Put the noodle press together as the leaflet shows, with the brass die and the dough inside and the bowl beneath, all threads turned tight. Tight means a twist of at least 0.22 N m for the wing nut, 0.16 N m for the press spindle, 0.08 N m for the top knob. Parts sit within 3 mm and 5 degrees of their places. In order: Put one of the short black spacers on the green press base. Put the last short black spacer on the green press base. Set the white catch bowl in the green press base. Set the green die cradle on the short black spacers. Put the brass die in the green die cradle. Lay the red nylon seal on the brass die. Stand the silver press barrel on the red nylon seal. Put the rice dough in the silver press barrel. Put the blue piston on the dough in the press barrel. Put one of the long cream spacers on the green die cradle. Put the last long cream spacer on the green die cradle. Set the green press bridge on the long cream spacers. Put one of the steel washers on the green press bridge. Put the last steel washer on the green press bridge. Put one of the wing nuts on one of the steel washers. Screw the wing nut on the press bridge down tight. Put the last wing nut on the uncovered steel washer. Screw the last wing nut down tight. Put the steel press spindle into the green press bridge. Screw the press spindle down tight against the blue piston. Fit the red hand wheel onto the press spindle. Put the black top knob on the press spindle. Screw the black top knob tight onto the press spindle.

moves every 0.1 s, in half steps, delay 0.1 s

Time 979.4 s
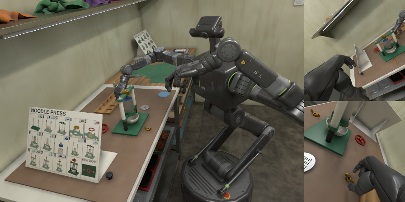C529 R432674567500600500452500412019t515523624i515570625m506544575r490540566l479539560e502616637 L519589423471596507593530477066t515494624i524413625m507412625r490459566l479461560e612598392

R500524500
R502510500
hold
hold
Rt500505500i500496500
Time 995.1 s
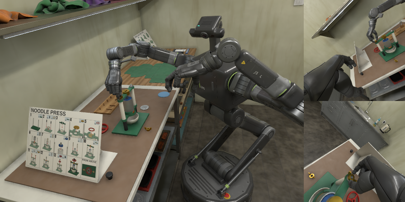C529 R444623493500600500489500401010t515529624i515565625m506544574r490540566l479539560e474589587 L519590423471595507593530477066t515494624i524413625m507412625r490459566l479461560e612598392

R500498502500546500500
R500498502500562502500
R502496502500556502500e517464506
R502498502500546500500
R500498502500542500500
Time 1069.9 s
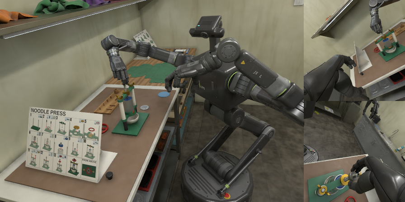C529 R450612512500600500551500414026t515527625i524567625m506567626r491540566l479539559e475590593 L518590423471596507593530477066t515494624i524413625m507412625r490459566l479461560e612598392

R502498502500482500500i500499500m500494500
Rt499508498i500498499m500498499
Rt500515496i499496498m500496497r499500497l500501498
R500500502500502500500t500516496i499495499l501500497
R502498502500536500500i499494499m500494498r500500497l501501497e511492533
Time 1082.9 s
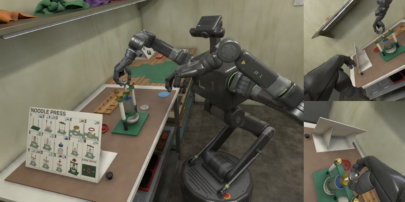C529 R450614512500600501410501457028t515525625i524569625m506569625r490541558l478540553e483576599 L519589423471595507593530477066t515494624i524413625m507412625r490459566l479461560e612598392

R502498498498390500500r500500502l501500502
R502498500498392500500t500499500r500500504l501499504
R502498500498392498500e481534491
R500496502498392498500l500499503
R502496500498390498500t500503500i500499500m500498500r500500504l500500504
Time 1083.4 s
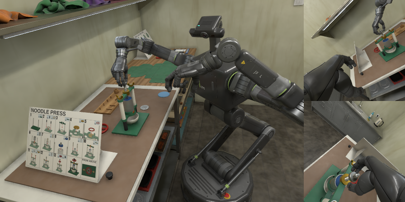C529 R450614512500600501485501401034t515522625i524571625m506571625r490540562l479539556e480589605 L519589423471595507593530477066t515494624i524413625m507412625r490459566l479461560e612598392

R502500500498388500500t500506500i500496500m500495500
R502498500498392500500e470506417
R502498502500460500500t500505500i500496500m500495500
R504498501502546500500t499500500i500496500m500495500
R505498505502598500500t500500499i500496500m500495500
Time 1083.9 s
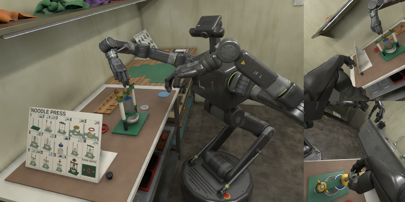C529 R450614512500600500548500412025t515526625i524567625m506565625r490540566l479539560e474592590 L518590422471596507593530477066t515494624i524413625m507412625r490459566l479461560e612598392

R503498504500610502500t501507499i499499500m500498499l500500499e536480572
R500498502498610502500t502514497i499498499m500494497r500500498l500500498
R498498502498608502500t503519495i499495498m500491495r500500497l501500497
R498498502498608500500i499493498m500490496
R500498500500606500500t501518495i499492498m500489496r500500497l501501497e519450493
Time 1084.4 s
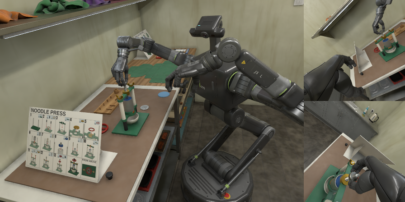C529 R450614512500600501456501410023t516528624i524566625m506566625r490540563l479539558e481587605 L519589423471595507593530477066t515494624i524413625m507412625r490459566l479461560e612598392

R500498500500608502500t500517495r500500497
R500498502500610502500t500516495i499493498l500500498
R500498502500612500500t500508498i499497499m500495498r499500500l500499500e507438430
R500498502500612500500t501500500i500501500m499500500r500500502l500500501
R500496502500558502500t500499500m500501500
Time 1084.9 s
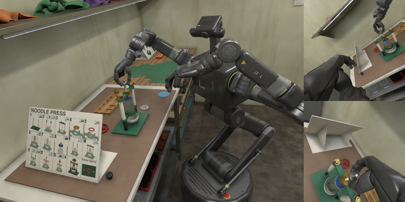C529 R450614512501600500401501486024t516527624i524566625m507566626r490540561l479539555e484574597 L519590423471596507593530477066t515494624i524413625m507412625r490459566l479461560e612598392

R500498502500470502500t500499500i500502500m500502500
R501498504500410498500t500499500i500503500m500502500e498544571
R501498506500390498500t500498500i500504500m500504500
R503498504498388500500t500497500
R502500500498390500500r500500501l500500501
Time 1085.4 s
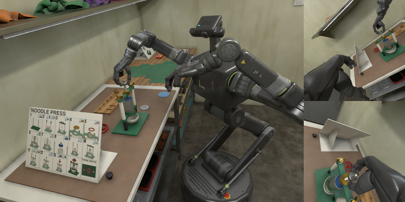C529 R450614512500600501416501446031t516524625i524570625m506570626r491540562l479539556e484577601 L519589423471595507593530477066t515494624i524413625m507412625r490459566l479461560e612598392

R500498498498392500500t499499499r500500502l500500502
R502496500498392498500
R502498502498392498500t499500500r499500502l500500502
R502498502496390499500i500501500
R502498500498390498500t499504500i500496500m500494499r500500502
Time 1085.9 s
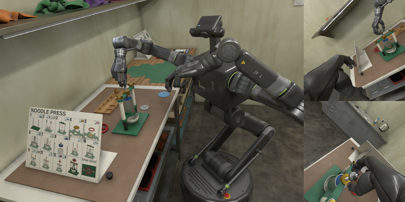C529 R450614512500600501496501400034t515522624i524571625m506571626r490540565l479539559e479590603 L519590423471595507593530477066t515494624i524413625m507412625r490459566l479461560e612598392

R502498500498388500500t500505500r500500501l500500501
R502498500498406500500t500505500i500496500m500494500e473506423
R502498502500448500500t500504500i500496500m499500500
Rt499499500i500496500m500501500
Rt499502499i500499500m500498499
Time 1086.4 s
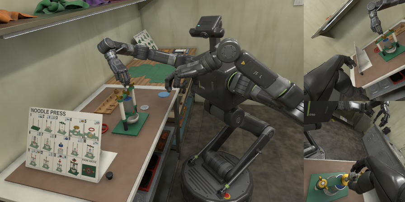C529 R450614512500600500563500422026t516526625i524566625m506566625r490540566l478539560e472594587 L518590423471596507593530477066t515494624i524413625m507412625r490459566l479461560e612598392

Rt500509498i499498499m500494498r500500499l501500499
R500498502500506500500t501514497i499496499m500492498r500500497l501500497
R500498502500540500500i499496499
R500498502500582500500i499495499r500500497l501500497e521494568
R500498502500606500500r500500497l501500498
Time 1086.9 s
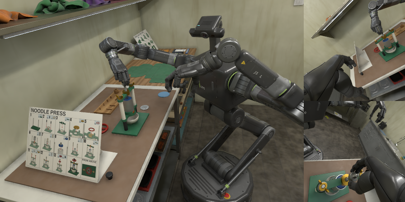C529 R450614512500600501548501412023t515527624i524565625m506566625r490540563l479539557e473594590 L519590423471595507593530477066t515494624i524413625m507412625r490459566l479461560e612598392

R500498502498612500500t501513496m500492497l500500498
R500498502498610502500t502515496i499494498m500491497r500500497l500500498e534472554
R500498502500608502500t502517495i499493498m499490496l500500498
R500498502500604500500r500501497l500501498
R500498502498606500500l500501498
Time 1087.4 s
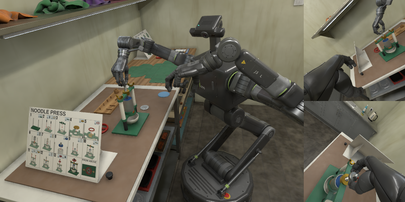C529 R450614512500600501454501411023t516528624i524565625m506565625r490540559l479540554e481588605 L519589423471595507593530477066t515494624i524413625m507412625r490459566l479461560e612598392

R500498502500608500500r500501498e510446470
R500498502500610500500t501515496m500492497
R500498502500612502500t500507498i499497499m500496499
R500498502500610502500t499500500i500501500m500501500r500500501l500500501e504440415
R500498502500550500500t500499500
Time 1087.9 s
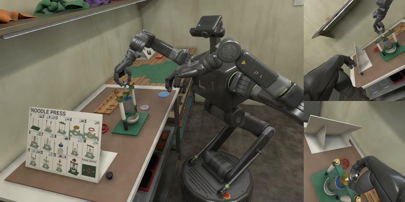C529 R450614512500600500401500487024t516527624i524566625m506565625r490541557l478540552e483576596 L519590423471595507593530477066t515494624i524413625m507412625r490459566l479461560e612598392

R500496502500464500500t500499500i500502500m500502500
R501498506500406498500t501499500i500503500m500502500
R501498506500390500500t500497500i500504500m500504500e498558573
R502500502498390500500m500503500
R502498498498390500500m500502500r500500502l500500501
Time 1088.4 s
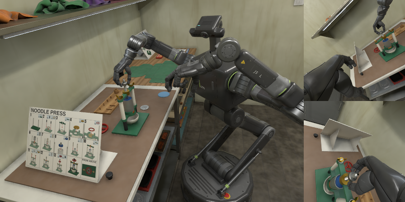C529 R450614512500600501417501444031t516524624i524570625m506570625r490541558l478541553e483580601 L519589423471595507593530477066t515494624i524413625m507412625r490459566l479461560e612598392

R502498500498392498500i500501500m500501500r500500503l501498503
R502496500498392498500t499500500r500500504l501498503e483536496
R502498502498392498500t499500500m501501500r500500504l501498503
R502496502498392500500l500500502
R502498500498388500500t500505500i500496500m500495500r500500504l500501503
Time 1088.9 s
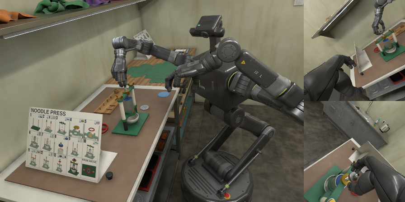C529 R450614512500600501498501400034t515522624i524571625m506571625r490541563l479538557e479590603 L519589423471595507593530477066t515494624i524413625m507412625r490459566l479461560e612598392

R502498500498388498500e470506417
R502498500498436498500t500505500i500496500m500495500
R502496500500522500500t499500500i500496500
R503496504502586502500i500496500m500501500
R503498506500608502500i500498500m500501500
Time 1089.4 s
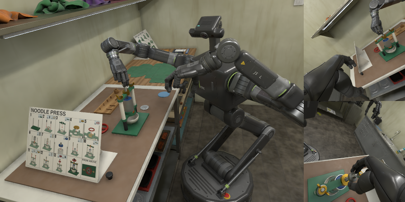C529 R450614511500600501537501407026t514525625i524566625m506566625r490541566l479539559e474593593 L518590422471596507593530477066t515494624i524413625m507412625r490459566l479461560e612598392

R503498504498610502500t501508498i499498499m500496498r500500499e535480564
R498500500498610500500t502514496i499495498m500492497r500500497l500500498
R498500500498608500500t502518495i498492497m500489496
R498498502500608502500i499492498r500500497l501500497e518456498
R498498502500608502500r500500497
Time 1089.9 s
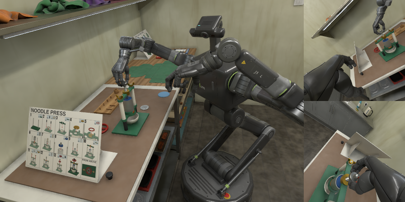C529 R450615512501600500445500417022t516528624i524565625m507566625r490541564l479539557e481588606 L519590423471595507593530477066t515494624i524413625m507412625r490459566l479461560e612598392

R498498502500608502500t500516496m499491497l501501498e508440456
R498498502500612500500t500510498i499496499m499494499l500500499
R499498504500614500500t500502500i499500500m500499500r500500501l500500501e505436419
R499498504500580502500t500499500i500501500m501501500r500500502
R501498504500496502500t500499500i500502500m501502500
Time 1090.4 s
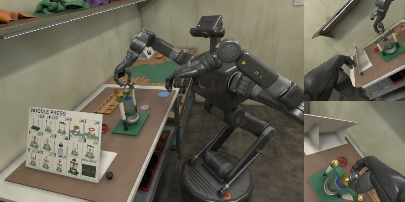C529 R450615512500600500400500498024t516527625i524565625m506566626r491540562l479540556e483573593 L519590422471595507593530477066t515494624i524413625m507412625r490459566l479461560e612598392

R501500504500424500500t500499500i500502500m500503500
R501500506498394498500t500499500i500503500m500503500e498556575
R503500504498388498500t500498499i500503500
R502496500498388500500t500499499
R502496498498390500500
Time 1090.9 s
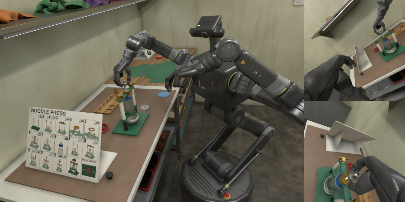C529 R450615512501600501424501435031t516524624i524569625m507570626r491541563l479540557e483581603 L519589423471595507593530477066t515494624i524413625m507412625r490459566l479461560e612598392

R502496498498392500500t500499500i500501500m500501499r500500501l500500501
R502498500498394500500r500500502l500500502
R502498502498392498500t499499501
R502498502498390498500t499502500i499497500m499497500r499500502l500499502
R502498500498386498500t499504500i499496500m499496500
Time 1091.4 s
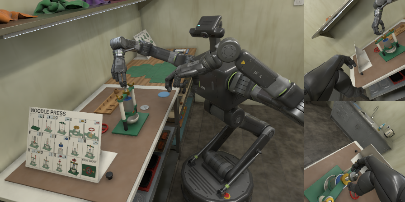C529 R450615512500600501510501400033t515523624i524570625m507571625r491541565l479540558e478592602 L519589423471596507593530477066t515494624i524413625m507412625r490459566l479461560e612598392

R502498500498398500500t500505500i500496500
R504498499498436500500i500496500m500496500
R502498502500476500500t500499500i500501500m500496500
Ri500501500m500496501
R503498504t500503500i500499500m500501500
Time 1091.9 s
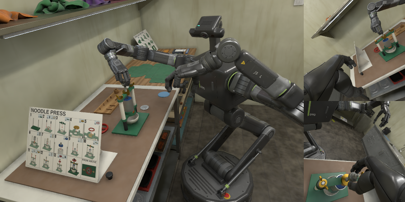C529 R450615512500600499563499423026t515525625i524567625m506566625r490540566l479539560e472596587 L519590423471595507593530477066t515494624i524413625m507412625r490459566l479461560e612598392

Rt501510498i499495499m500498498r500500499l500501499
R500498502500528502500t501511498i499494499m500497498r500500497l501500497e508492529
R500498502500572502500t500508498i500496499l501500497
R502498502500602500500t500509498i500496499m500496499r500500497l501501497
R502498502500612500500t501511498i499495499m500495499r500500497l501501497e532484572
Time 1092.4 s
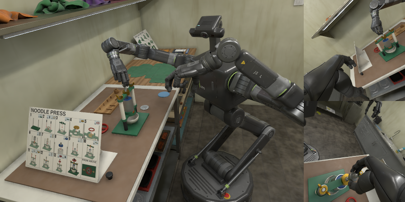C529 R450615512500600501535501407024t515527624i524565625m506566625r490540563l479539557e474594593 L519589423471595507593530477066t515494624i524413625m507412625r490459566l479461560e612598392

R500498502500610500500t502512497i499494498m500494498
R500498502498608502500t503514496i499493498m500493497r500500497l500500498
R500498502498606502500t502516496i499491498m500491497l500500498e523466519
R500498502500606500500t502516495r500501497l500500498
R500498500500608500500l500501498
